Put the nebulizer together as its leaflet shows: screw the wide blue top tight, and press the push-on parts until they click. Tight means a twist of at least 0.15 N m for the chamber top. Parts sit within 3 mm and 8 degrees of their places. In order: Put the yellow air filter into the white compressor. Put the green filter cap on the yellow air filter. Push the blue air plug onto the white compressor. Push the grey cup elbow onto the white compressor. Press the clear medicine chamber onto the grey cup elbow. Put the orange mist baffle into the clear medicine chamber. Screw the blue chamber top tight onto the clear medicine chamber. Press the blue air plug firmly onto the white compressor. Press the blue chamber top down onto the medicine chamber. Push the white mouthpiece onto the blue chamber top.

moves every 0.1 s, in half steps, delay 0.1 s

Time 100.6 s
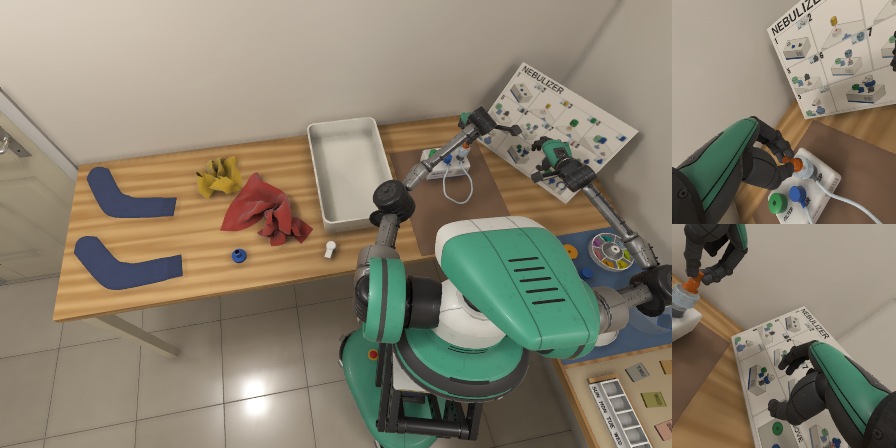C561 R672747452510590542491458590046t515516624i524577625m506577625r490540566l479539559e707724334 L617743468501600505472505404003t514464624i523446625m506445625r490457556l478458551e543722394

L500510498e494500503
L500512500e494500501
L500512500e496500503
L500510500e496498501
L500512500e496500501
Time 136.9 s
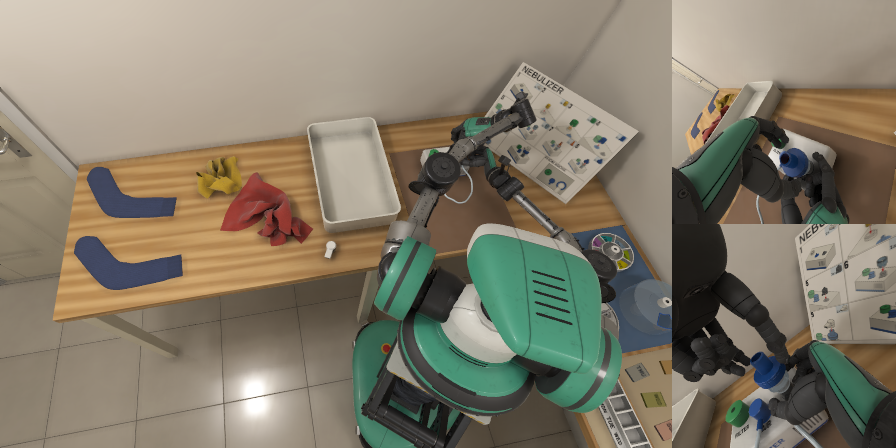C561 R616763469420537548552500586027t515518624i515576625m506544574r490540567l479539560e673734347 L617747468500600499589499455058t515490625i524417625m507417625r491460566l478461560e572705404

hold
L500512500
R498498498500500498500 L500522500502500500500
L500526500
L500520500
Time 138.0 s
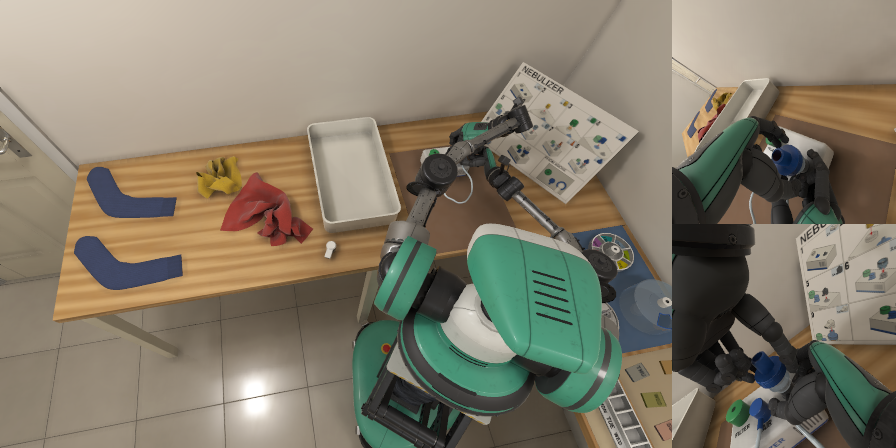C561 R616763469421538548552500586027t515518624i515576625m506544574r490540567l479539560e673734347 L617752468500600500589500455058t515490625i524417625m507417625r490460566l478461560e571707405

Rt500502500i500498500 L500500500t500497500i500503500m500503500
R498500500t500505500i500496500 Lt500495500i500505500m500505500
hold
Rt500504500i500496500 L500500498t500496500i500505500m500505500
Rt500503500i500496500 Lt500496500i500505500m500505500
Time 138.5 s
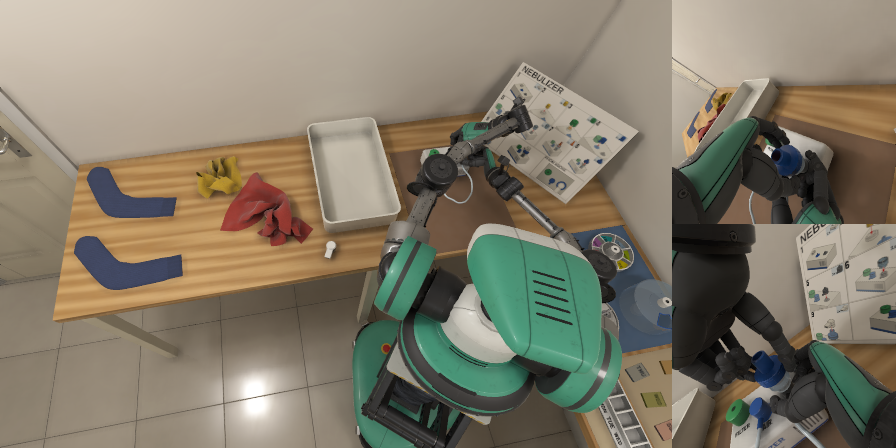C561 R616763469421538548552500586021t515522624i515573625m506544574r490540567l479539560e673734347 L617752468500600500589500455048t515485625i524422625m506422625r490460566l478461560e571707405

Rt500503500 Lt500496500i500505500m500505500
Rt500503500i500496500 Lt500496500i500505500m500505500
Rt500503500 Lt500496500i499500500m500499500
Rt500503500i500496500 Lt500493499i499504499m500503499r500499499
Rt500503500i500496500 Lt502476494i498512497m499511496r500500498l500500498
Rt500503500 Lt504462486i498521494m499520493r500500497l501500497
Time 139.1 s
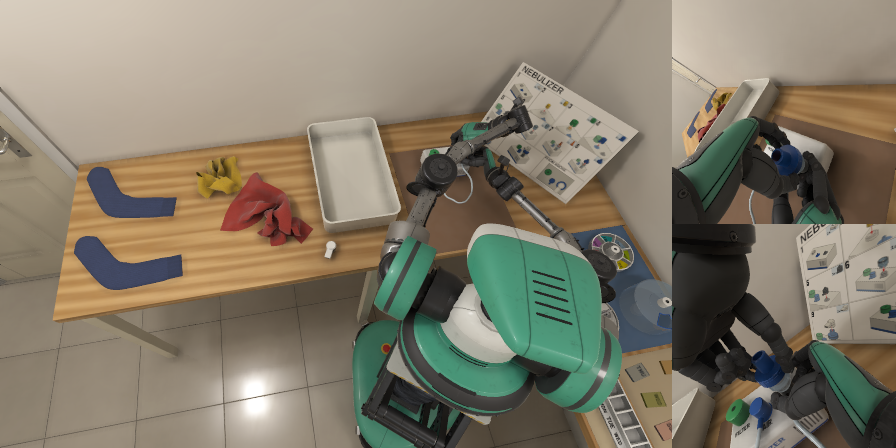C561 R616763469421538548552500586013t515527624i516567625m506544574r490540567l479539560e673734347 L617752468500600500589500455039t515480624i524426625m506425625r491460565l478461559e571707405

Rt500503500i500496500 Lt504459484i498523494m499521493r500500497
Rt500499500i500496500 Lt504459483i498524493m500522492r500500497l501499497
Rt500506499i500494499r500500499 Lr500500497
Rt502522492i503479492m500500497r500500497l500500498 Lr500500497l500500498
Rt504537484i506467483 Lr499500497l500500498
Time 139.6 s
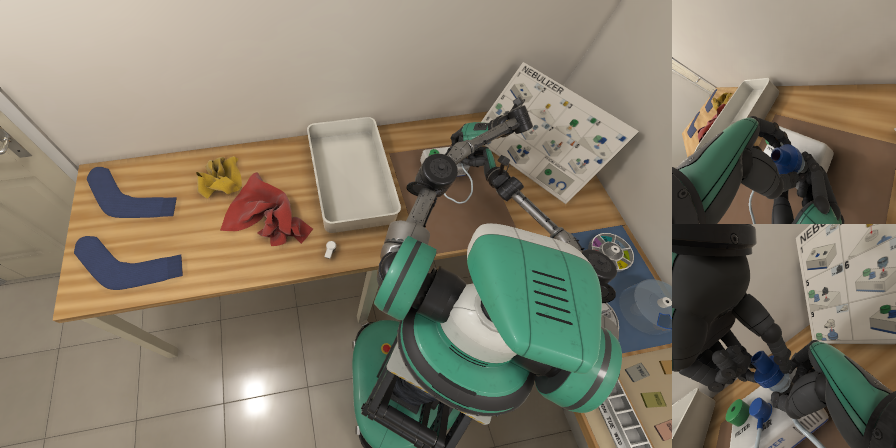C561 R616763469421538548552500586009t515529624i515564625m506544574r490540566l479539560e673734347 L617752468500600500589500455037t515478624i525427625m506426625r491460561l479460555e571707405

Rt505540480i508463479m500500497r500500497l501500497
Rt504538481i508463479m500500497r500500497l501501497 L500496500r500499497l500499498
Rt504536482m500500497r500500497
Rt504535483m500500497r500500497l500500498
Rm500500497r500500497l500500498 Lr499499499l500499498
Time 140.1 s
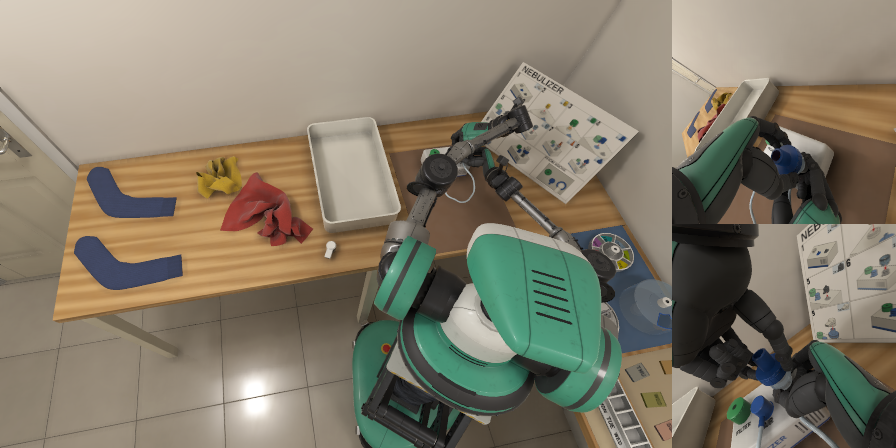C561 R616764469421538548551500586004t516534623i515562624m506544569r490540561l479540555e672734347 L617752468500600500589500455037t515479624i525428625m506427625r491459557l479459552e572707405

R504494497
Ri508463479m500500497r500501497l500501498
L498496498500518500500t504461485i496521494m499519493r500498499
Rm500500497l500501498 L498498498500550500500t504463487i496519495m499518494
Rt504533483r499501499l500501498 L496500499500578500500t504465488i497518495m499516494e402484529
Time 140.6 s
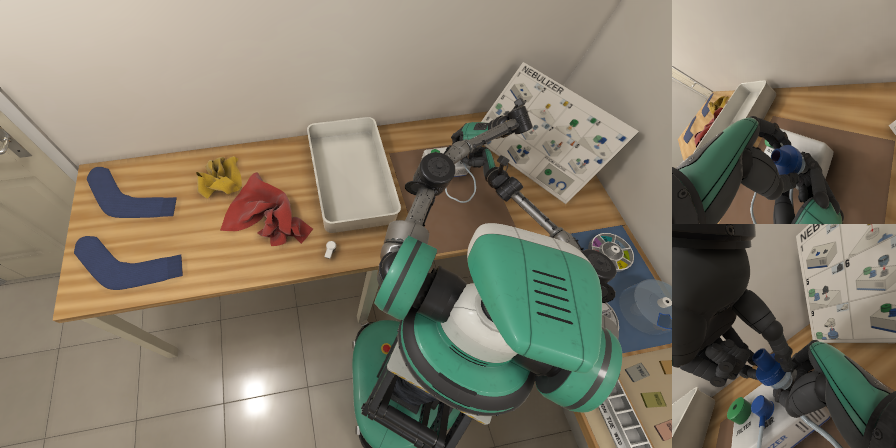C561 R616764469421538548552500586003t516535623i515562624m506544565r491541557l479541552e673735347 L617752469501600500581500442037t515479624i524428625m506427625r490457556l478458551e565707407

L496500499500592500500t503466489m500516495
Rm500501499r499501499 L497502496500596500500t503467489i498518496
L498504498500598500500i497517496m500515495
L498504498498594500500t502468490m500515495e411500501
L498504498498574500500
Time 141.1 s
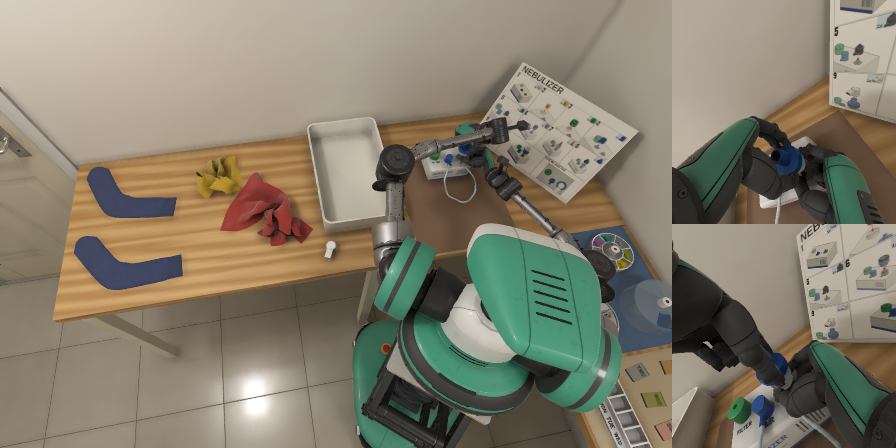C561 R616764469421538548552500586004t516535622i515562624m506545563r490542556l478542551e672734347 L617752469500600500512500401037t516479624i524427625m505427625r490457556l478458551e540705411

L497504496500554500500
L499504496500544500500
L500504498500542500500
L498504498498542500500t500469490
L497504496498542500500
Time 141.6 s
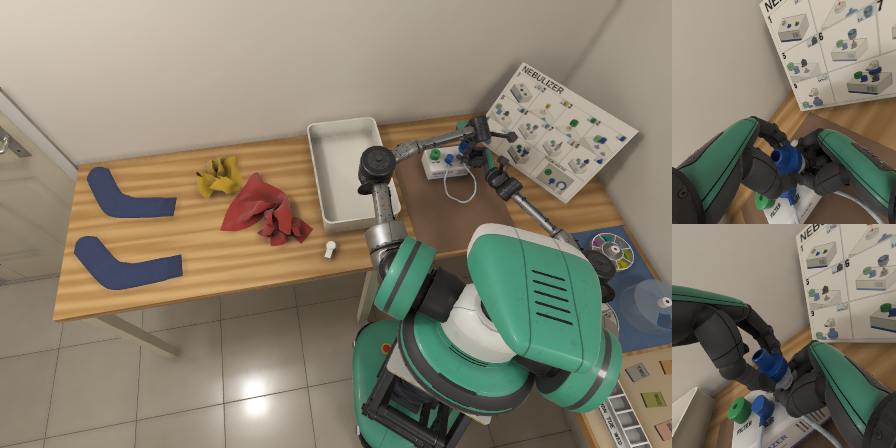C561 R616764469421538548552500586003t516535622i515562624m506545563r490542556l478542551e672734347 L617752469500600501470501405037t516479624i523427625m506427625r490457556l478458551e530707410

L497504496498542500500
L497504496498542500500
L497506496498542500500
L497506496498542500500
L497506496498542500500t498470491i499518496
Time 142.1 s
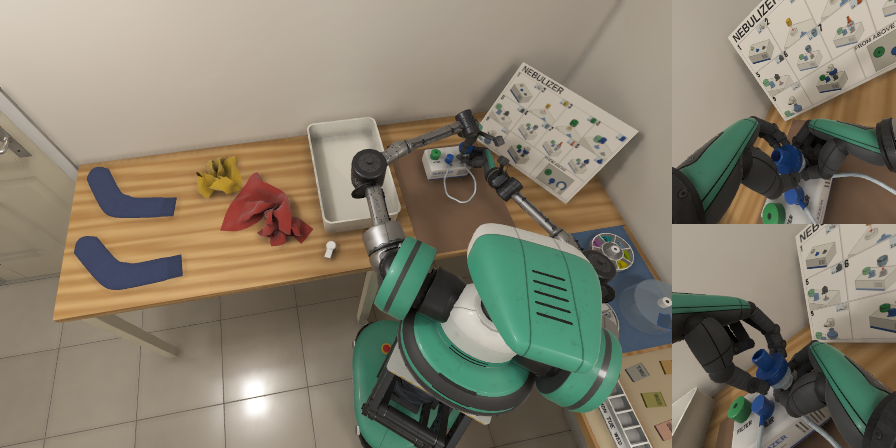C561 R616764469421538548552500586003t516535622i516561624m506545563r490542556l478542551e673735347 L617752469501600500438501422037t518479624i523426625m505428625r490457556l478458551e526710409

L497506496498542500500e494506499
L497506496498544500500t496469491m501514496
L496506499498540502500
Rt503533484r500501499 L496506499498530502500t494470490
L497506496498522502500
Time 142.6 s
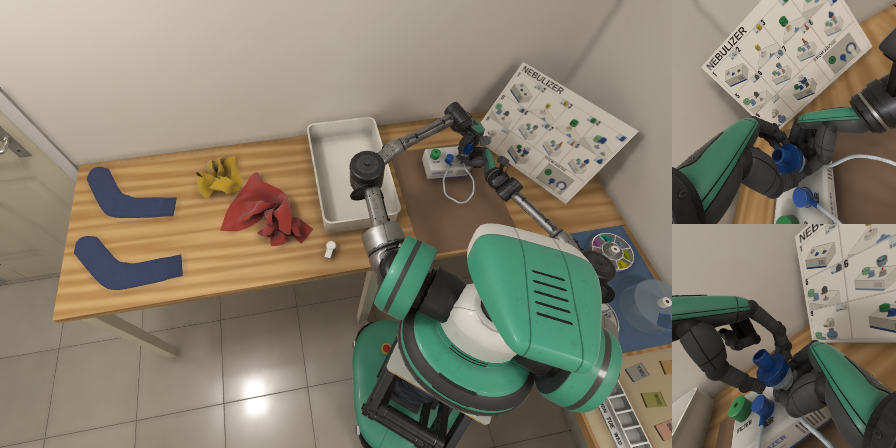C561 R616764469421538548552500585003t516535623i516561624m506545563r490542556l478542551e673735347 L617752469501600500416501446037t519479624i524426626m506428625r490457556l478458551e526711409

R500498498500500500500 L500498498500498500500
Lt493470490
hold
hold
hold
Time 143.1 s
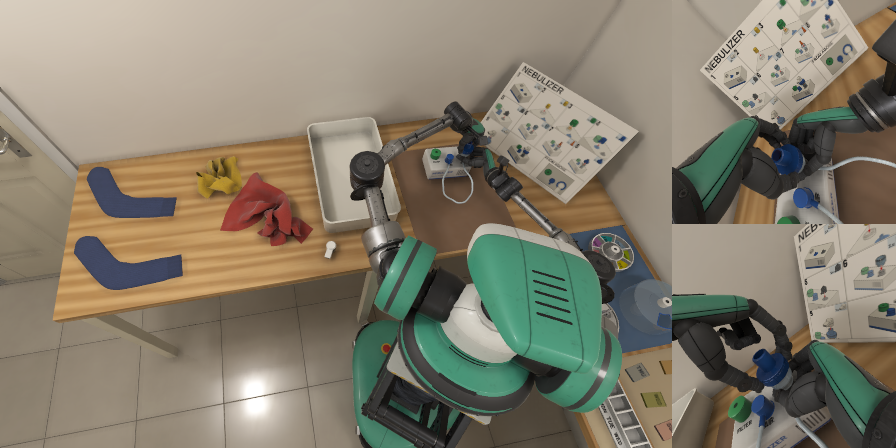C561 R616764469421538548553501585003t517534623i516560623m506545563r490543556l478542551e673735347 L617752469501600501417501444037t516479624i524426626m506427625r490457556l478458551e526711409

L498500500500514500500
L498502500500528500500
L498502498500536502500
L498502498500534502500
Rt501534483i507467482 L498502498500522500500
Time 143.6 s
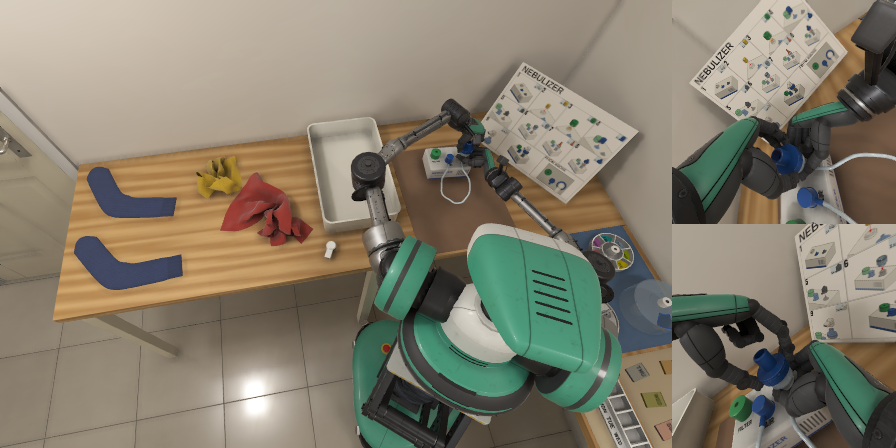C561 R616764469421538548552501585002t517535623i516558623m506545563r490543555l478542551e672735347 L617752469501600501408501462037t515479624i524426626m506427625r490457556l478458551e527713410

L496502501500510500500
hold
hold
L496500501500498502500t496477494i498514497m500511496
L496498501500496502500t498492499i499505499m500504499
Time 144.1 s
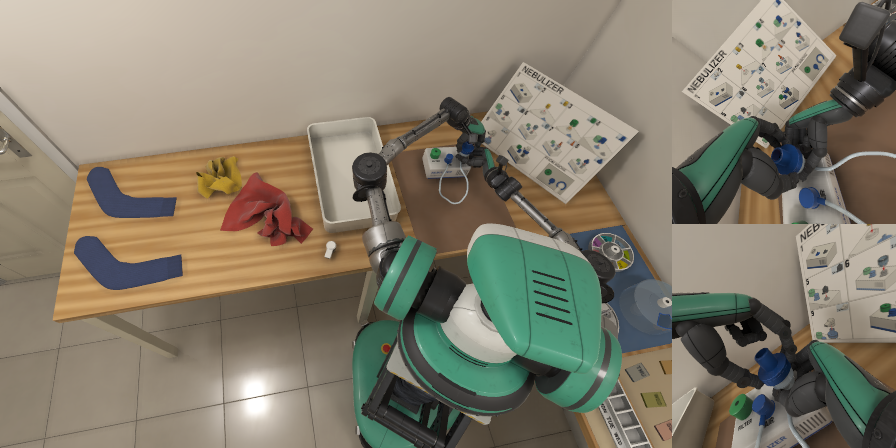C561 R616764469421538548552500585002t517535623i516558623m506545563r490543555l478542551e672735347 L617752468501600501406501465038t515479624i524426626m506427625r490457556l478458551e528713410

Lt500501500i500499500m500499500
L498498500500498500500t500501500i500499500m500499500
Lt499502500i500498500m500498500
L498496500t499502500i500499500m500498500
Lt500506500i499496500m500495500r500501501l500501501
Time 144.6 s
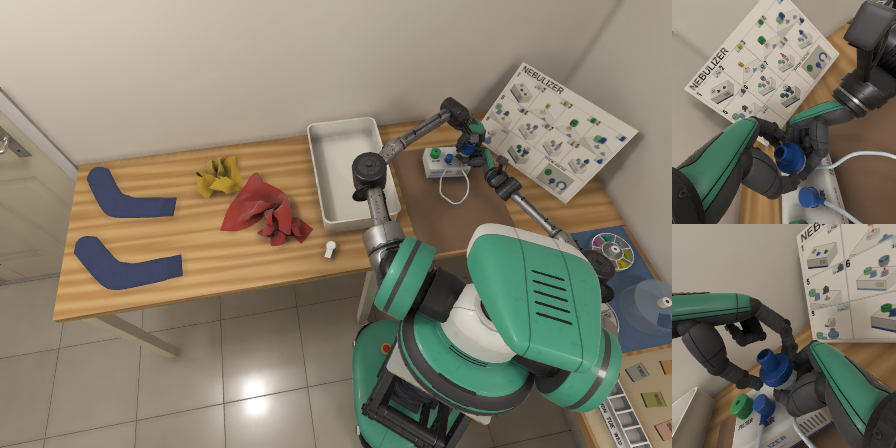C561 R615764469421538548552500586000t515535622i516557623m506545563r490543556l478542551e672735347 L617752469501600501407501463044t516482625i525422626m506424626r490457556l478458551e528713410

L500492498t500508500i499493500m500493500r500500503
L500476498t500506500i498493499m500495500r500501504l500501504
L500454500t499495500i499503500m500504500r500502509l501502508
R504502499500498500500 L500432500496490499500i500511500m500510500e508468500
R502504498500494500500 L496420499489478498500t500493500i500512500m500511500e506460497
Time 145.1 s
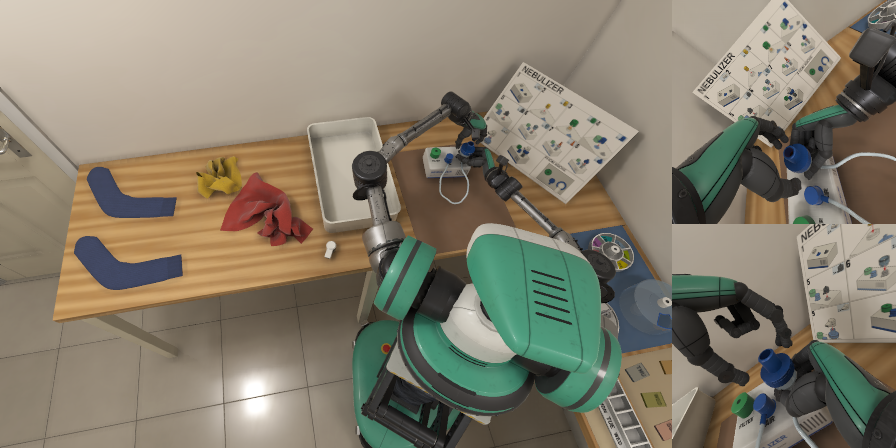C561 R615764469421538547551500586000t515536622i516557623m506545563r490543556l478542551e672734347 L617743469501600500408501461047t515484625i523421626m506423626r490460564l479461558e528710410

R500504498500490500500 L475424499485462497500t500495500i500505500m500506500
R502506498498488500500 L455444499480448494500t500496500i500504500
R499508496498488500500 L441494499480442492500t500496500i500503500
R504508497498488500500 L441540499480442490500t500497499m500502499
R506508499500488500500 L455570499481446487500t501488498i499507499m500507498r500500498l500499498
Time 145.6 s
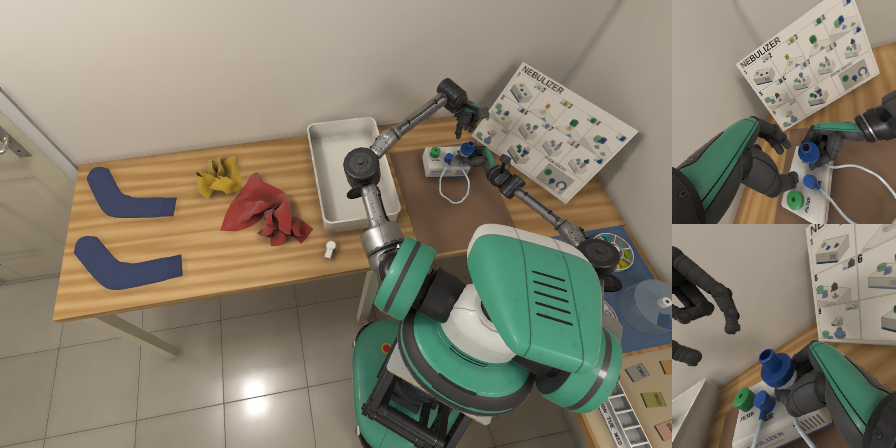C561 R615763469416538539543500590000t515537622i516557623m506545563r490543555l478542551e670721351 L606736468511598486433497425033t515477624i524429626m506430625r490460566l479461559e519707407

R508508498500488500500 L471574499485450487500t500499500i500501500m499500500r500500501l500500501
R507508497498488500500 L484562499490460490500i500499500m500498501r500500501l500500501
R507508497498486500500 L492546500493472493500m500496501r500500501e480508492
R509508496498486500500 L498526498495486497500
R509508496498486500500 L502508498498494498500
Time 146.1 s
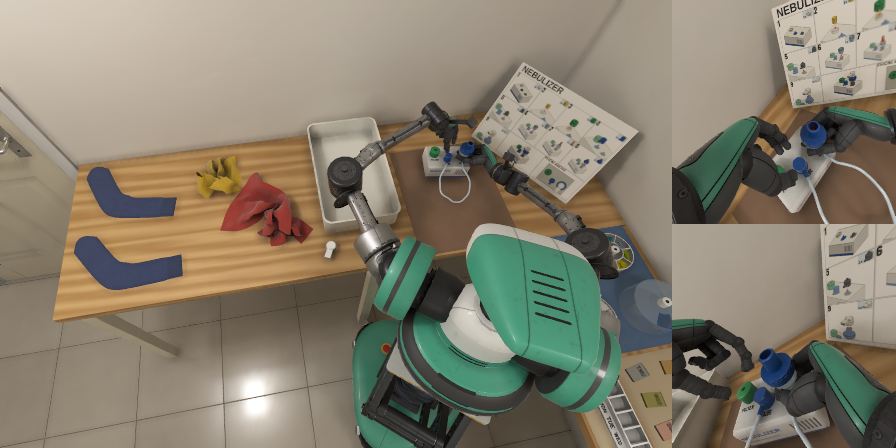C561 R615763469412538529532500595000t515537622i517557623m506545563r490543555l478542551e663716354 L601750468524595482459493409031t515476624i523430625m506430625r490460566l478461560e511711404

R510508498500488500500
R509510496500488502500t504531484
R509510496498490502500 L502498500
R509510496498492500500e494522501
hold
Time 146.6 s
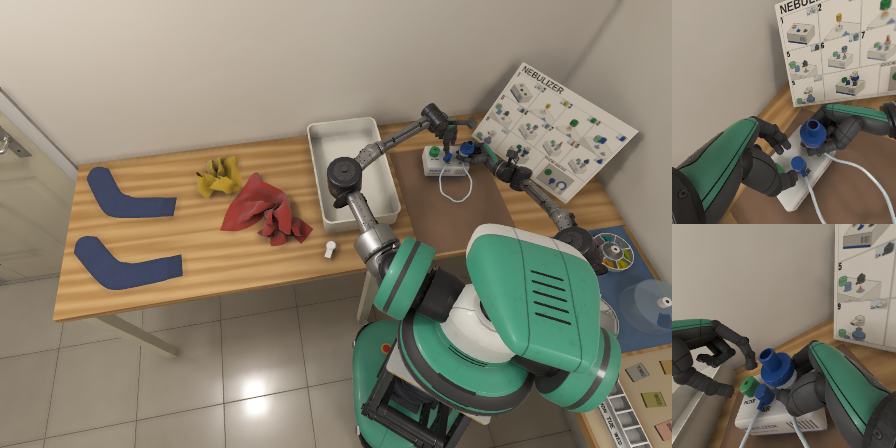C561 R614763469410538520522500598000t515537622i517558623m506545563r490542555l478542551e658719356 L601750468525595482460493409032t515476624i523430625m506430625r490460566l478461560e511711404

hold
hold
hold
hold
L506500501
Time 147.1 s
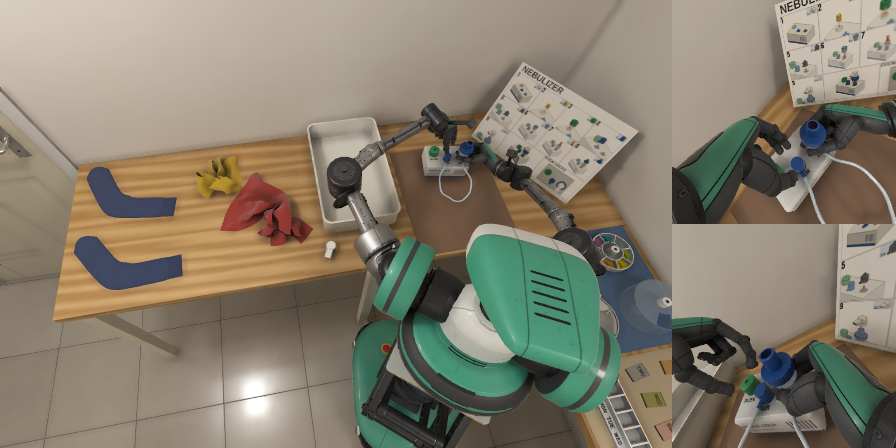C561 R614763468410539520521500598000t516538622i517558623m506545563r490542555l478542551e658719356 L601750468525595482460493409032t515476624i523430625m506430625r490460566l478461560e511711404

hold
hold
hold
hold
hold
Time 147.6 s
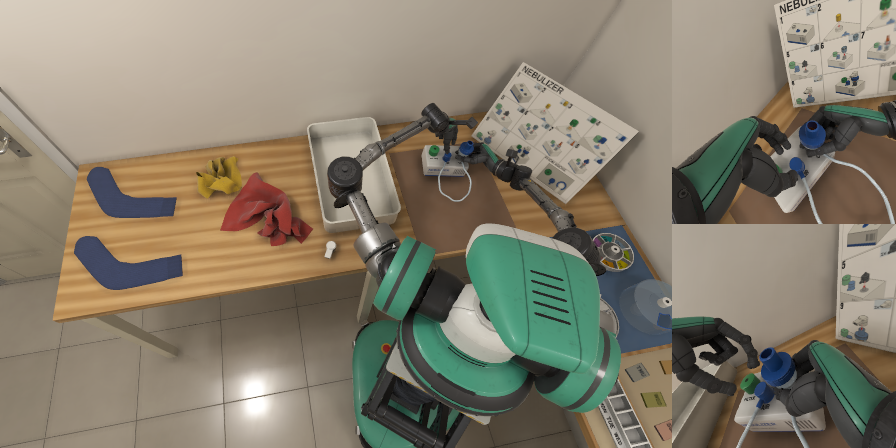C561 R614763469410539520521500598000t516538622i517558623m506545563r490542555l478542551e658719356 L602750468525595482460493409032t515476624i523430625m506430625r490460566l478461560e511711404

hold
hold
hold
hold
hold
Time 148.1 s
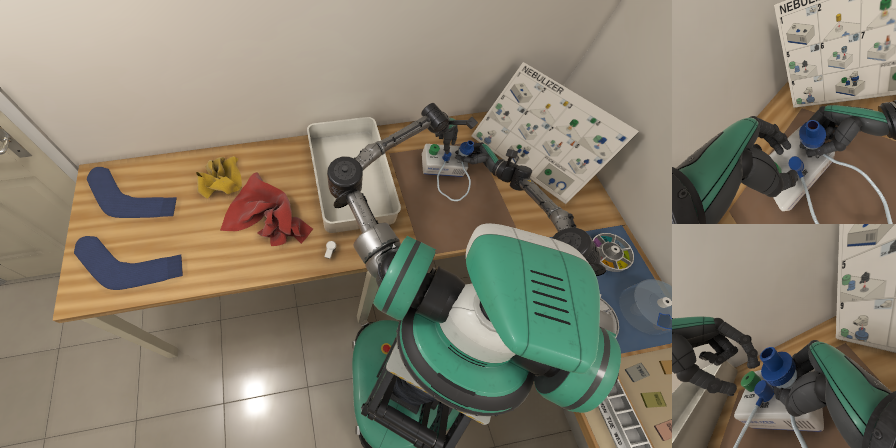C561 R614763469410538520521500598000t516538622i517558623m506545563r490543555l478542551e658719356 L602750468525595482460493409032t515476624i523430625m506430625r490460566l478461560e511711404

hold
hold
hold
hold
hold
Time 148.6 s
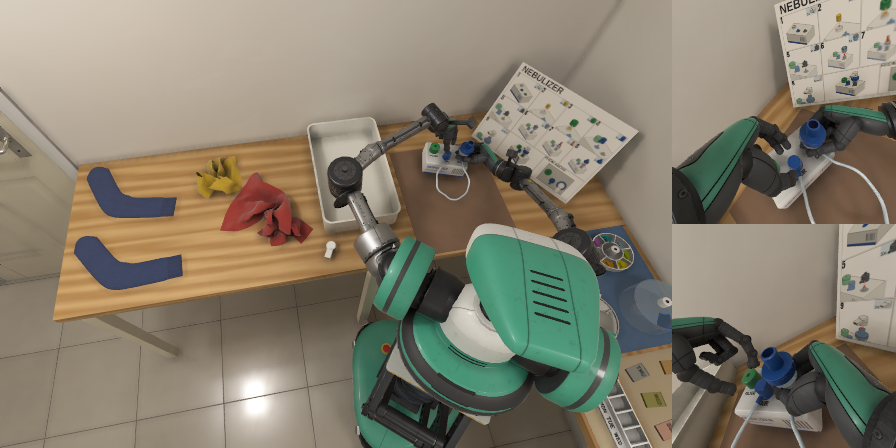C561 R614763469410538520521500598000t516538622i517558623m506545563r490543555l478542551e658719356 L602750468525595482460493409032t515476624i523430625m506430625r490460566l478461560e511711404

hold
hold
hold
hold
hold
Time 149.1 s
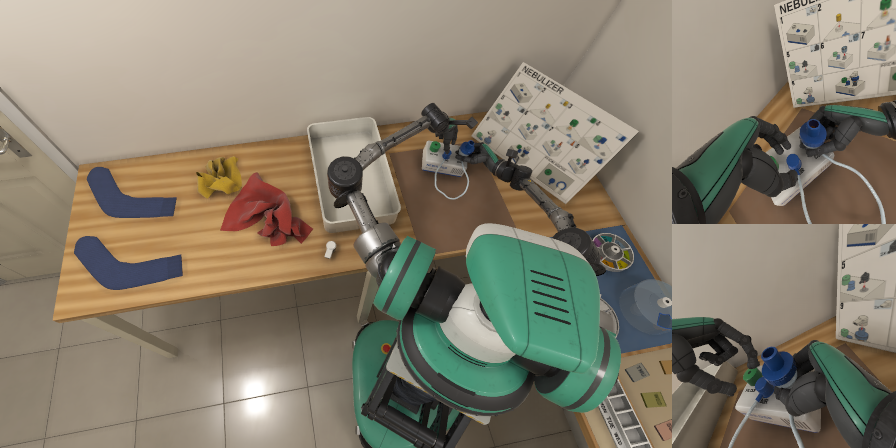C561 R614763469410538520521500598000t516538622i517558623m506545563r490543555l478542551e658719356 L602750468525595482460493409032t515476624i523430625m506430625r490460566l478461560e511711404

hold
Rt504529485
hold
hold
hold
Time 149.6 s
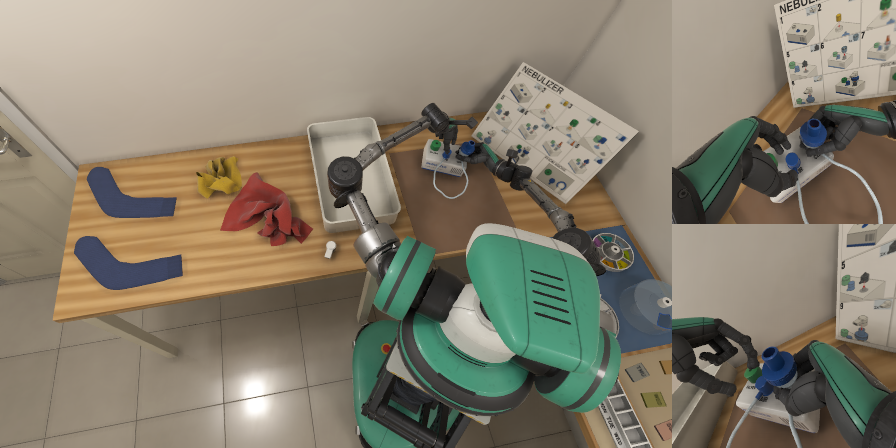C561 R614763469410538520521500598000t517538622i517558623m506545563r490543555l478542551e658719356 L602750468525595482460493409032t515476624i523430625m506430625r490460566l478461560e511711404

hold
hold
hold
hold
hold
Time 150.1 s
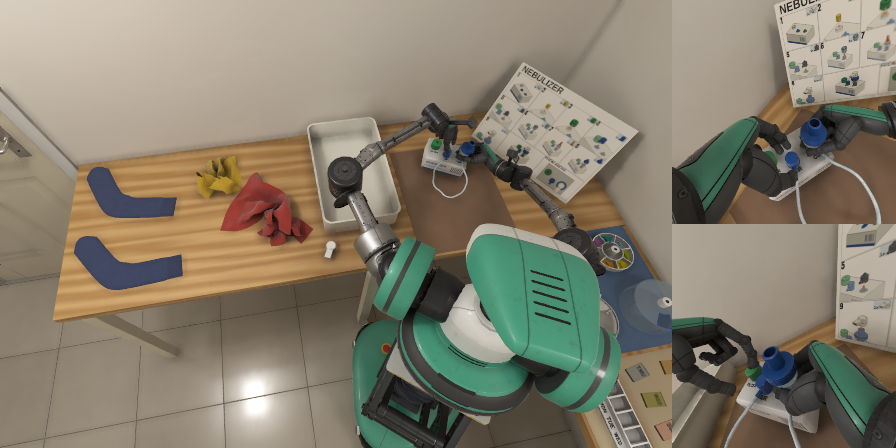C561 R614763469410538520521500598000t517539622i517558623m506545563r490543555l478542551e658719356 L602750468525595482460493409032t515476624i523430625m506430625r490460566l478461560e511711404

hold
hold
hold
hold
hold
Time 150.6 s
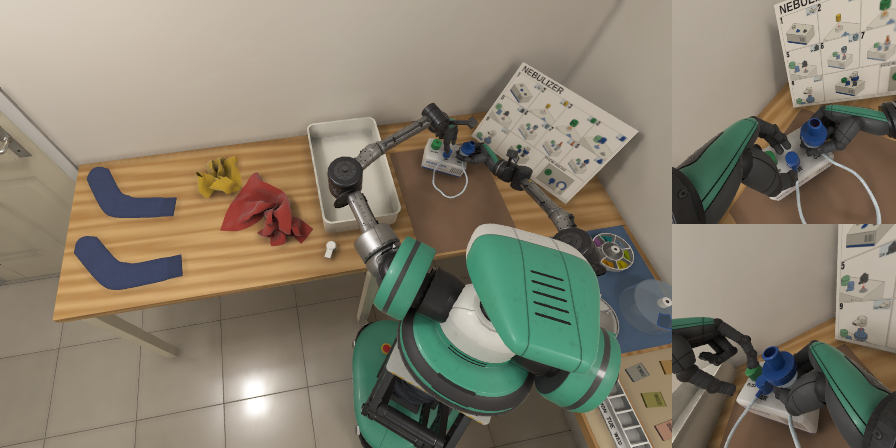C561 R614763468410538520521500598000t517539622i517557623m506545563r490542555l478542551e658719356 L602750468525595482460493409032t515476624i523430625m506430625r490460566l478461560e511711404

hold
hold
hold
hold
hold
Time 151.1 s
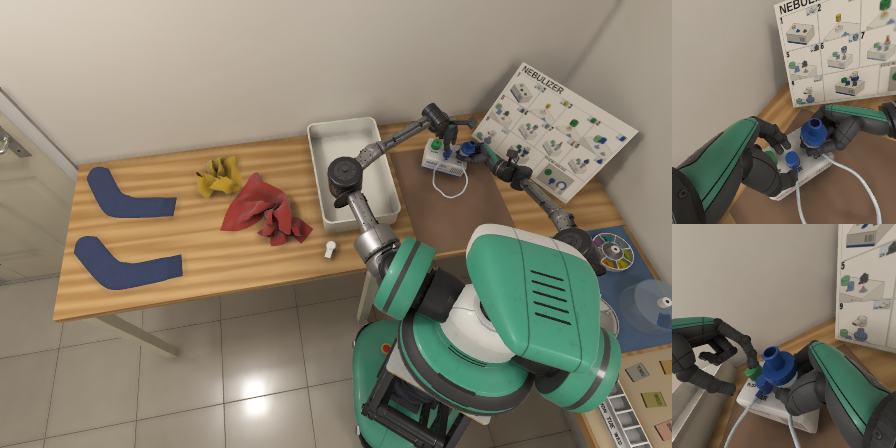C561 R614763468410538520521500598000t517539622i517557623m506545563r490542555l478542551e658719356 L602750468525595482460493409032t515476624i523430625m506430625r490460566l478461560e511711404

hold
Rt502529485
hold
hold
hold
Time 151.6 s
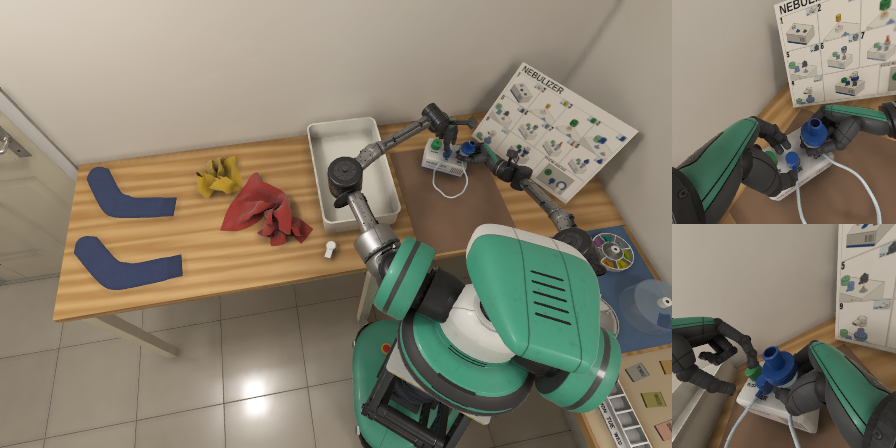C561 R614763468410538520521500598000t517539622i517557623m506545563r490542555l478542551e658719356 L602750468525595482460493409032t515476624i523430625m506430625r490460566l478461560e511711404

hold
hold
hold
hold
hold
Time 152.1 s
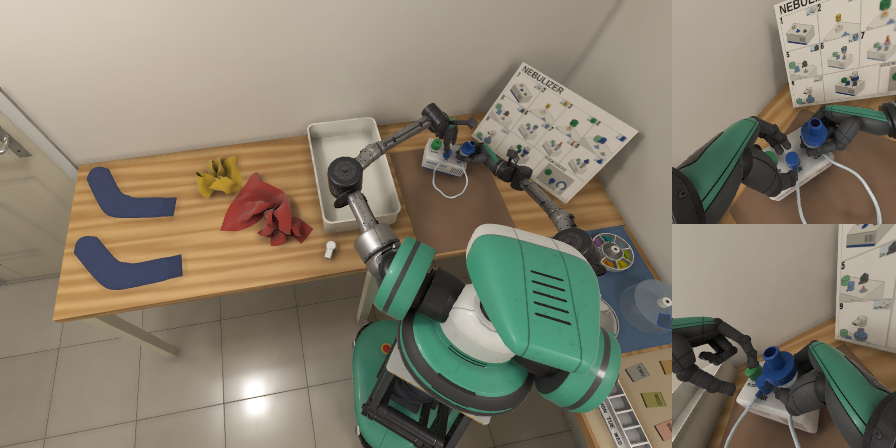C561 R614763468410538520521500598000t517539622i517557623m506545563r490542555l478542551e658719356 L602750468525595482460493409032t515476624i523430625m506430625r490460566l478461560e511711404

hold
hold
hold
hold
hold
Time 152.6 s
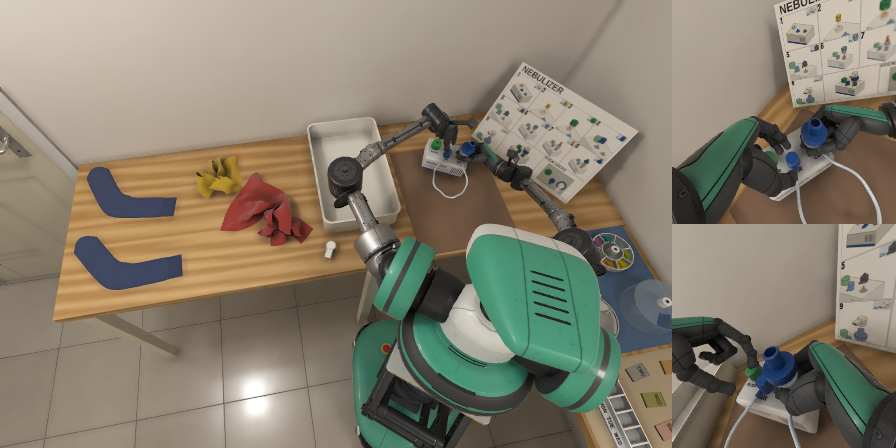C561 R614763468410539520521500598000t517539622i517557623m506545563r490542555l478542551e658719356 L602750468525595482460493409032t515476624i523430625m506430625r490460566l478461560e511711404

hold
hold
Rt501528485i506468481
hold
hold
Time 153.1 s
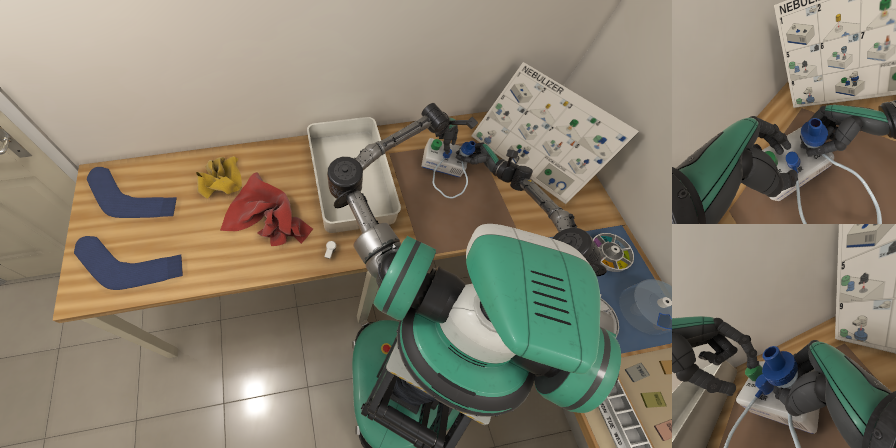C561 R614763468410539520521500598000t517539621i517556622m506545563r490542555l478542551e658719356 L602750468525595482460493409032t515476624i523430625m506430625r490460566l478461560e511711404

hold
hold
hold
hold
hold
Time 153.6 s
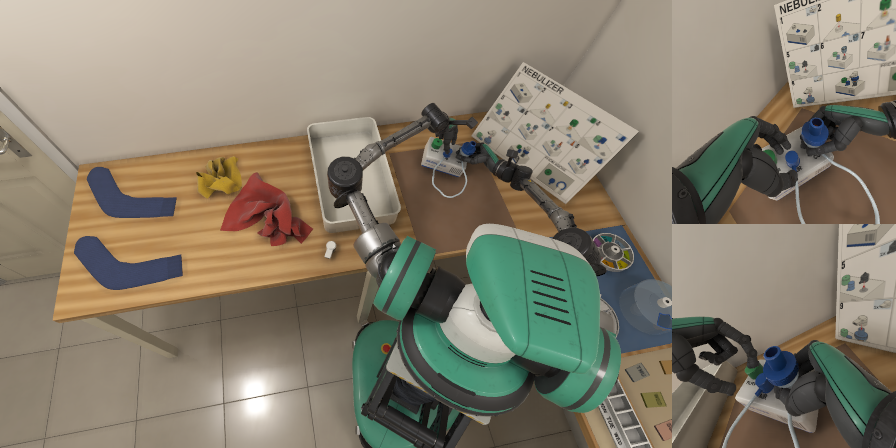C561 R614763468410538520521500598000t517539621i517556622m506545563r490543555l478542551e658719356 L602750468525595482460493409032t515476624i523430625m506430625r490460566l478461560e511711404

hold
hold
hold
hold
hold
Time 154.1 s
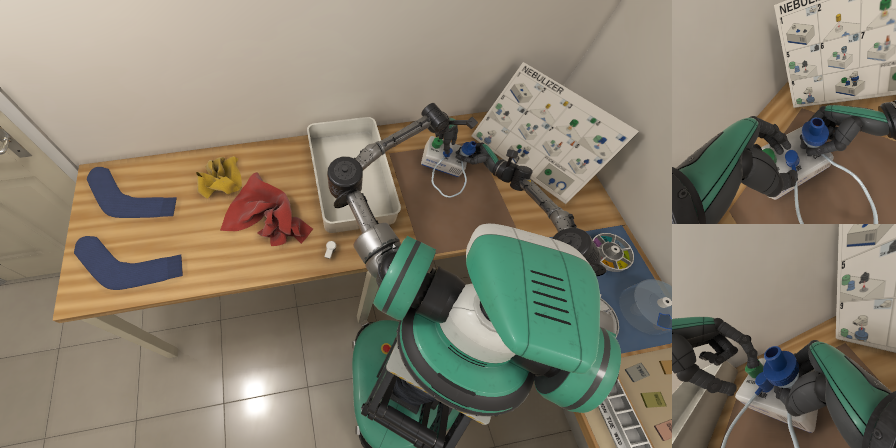C561 R614763468410538520521500598000t517540621i517556622m506545563r490543555l478542551e658719356 L602750468525595482460493409032t515476624i523430625m506430625r490460566l478461560e511711404

hold
hold
hold
hold
hold
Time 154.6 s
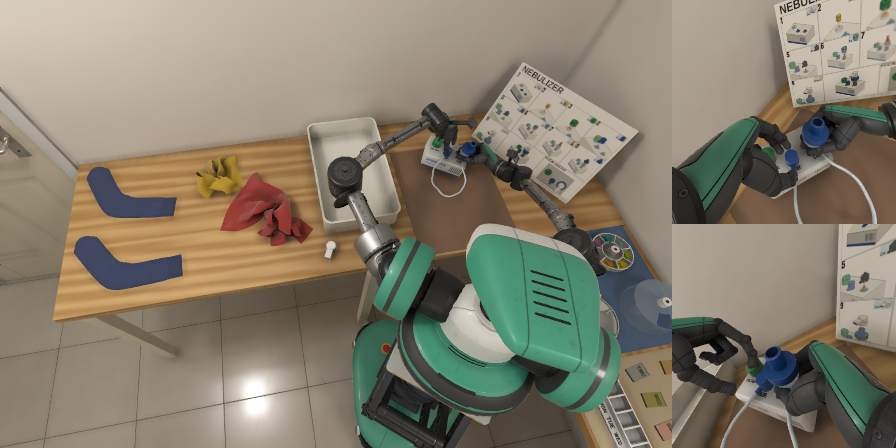C561 R614763468410538520521500598000t517540621i518556622m506545562r490543555l478542551e658720356 L602750468525595482460493409032t515476624i523430625m506430625r490460566l478461560e511711404

hold
hold
hold
hold
hold
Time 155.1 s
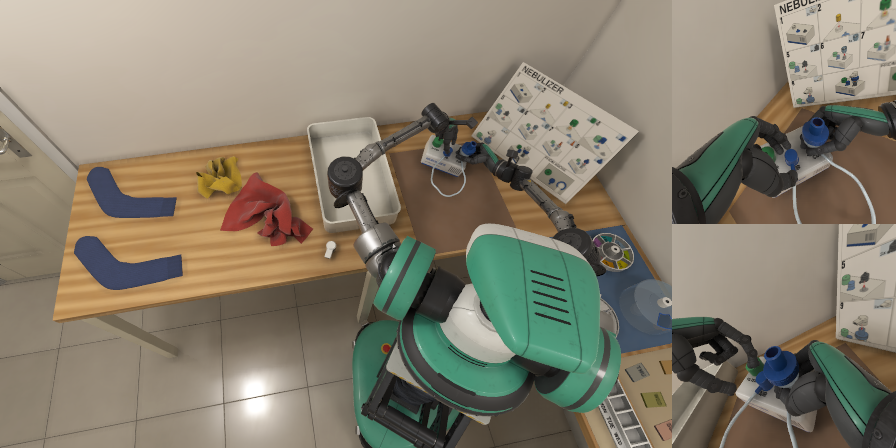C561 R614763468410538520521500598000t517540621i518556622m506545562r490543555l478542551e658720356 L602750468525595482460493409032t515476624i523430625m506430625r490460566l478461560e511711404

hold
hold
Rt502526487
hold
hold
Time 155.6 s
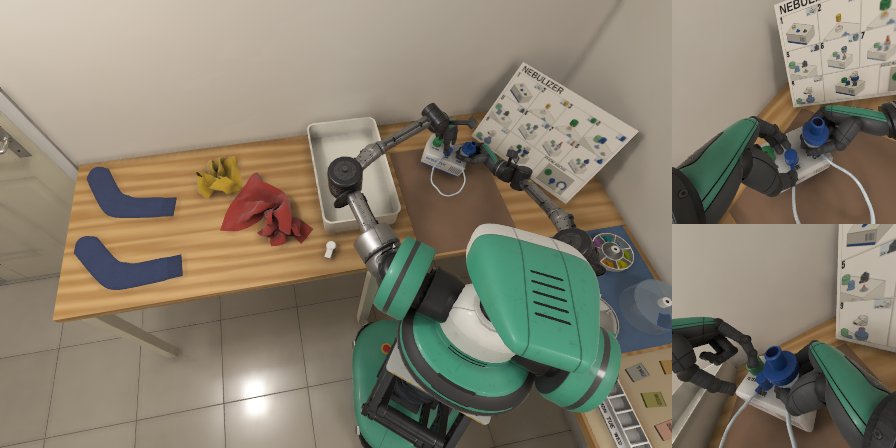C561 R614763468410538520521500598000t517540621i518556622m506545562r490543555l478542551e658720356 L602750468525595482460493409032t515476624i523430625m506430625r490460566l478461560e511711404

R510506498
R508504498
R506500499
R506498499t502520491i504476488
Rt500507498i501491497e508508498
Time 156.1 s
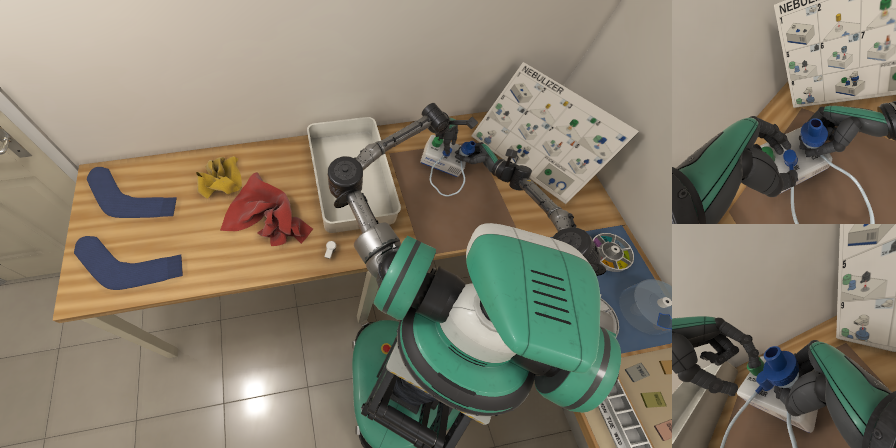C561 R613763469410538520521500598000t517539621i517556622m506545562r490543555l478542551e658719356 L602750468525595482460493409032t515476624i523430625m506430625r490460566l478461560e511711404

R510498498t500499500i501500500
R514498499i501500500
R516498499t500499499i500500499
R516498499t500499499i500500499m500500499
R518496499t500494500i500504500m500500501r500499501l500499501e516506497
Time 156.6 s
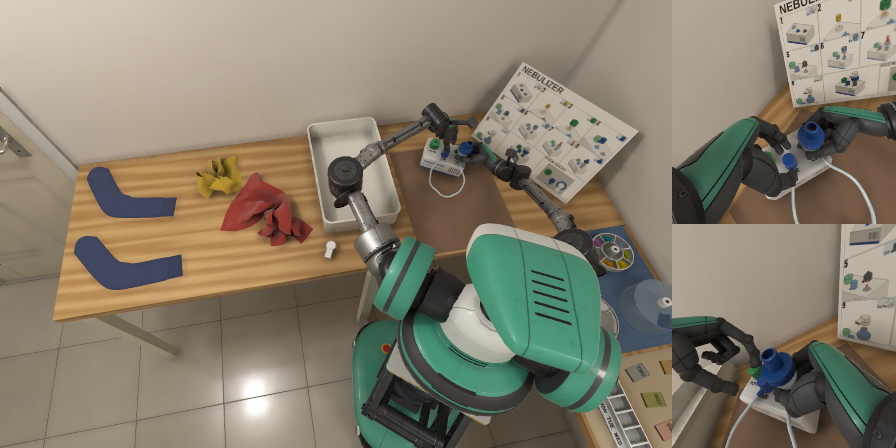C561 R613762468410538519521500598004t516535622i517563624m506545563r490543555l478542551e658720355 L602750468525595482460493409032t515476624i523430625m506430625r490460566l478461560e511711404

R520496498t499485502i499511501m500499505r500499502e518506497
R522494498t499483502i499514501r500499505l501498505e516502497
R520492496t499487502i498513500m500500506r500499504l501499504e516496497 L502500498
R519488494t500496501i499506500m500500506r500499507l501498504e522494496
R525484493i499498500m500500506l501498503e527490493
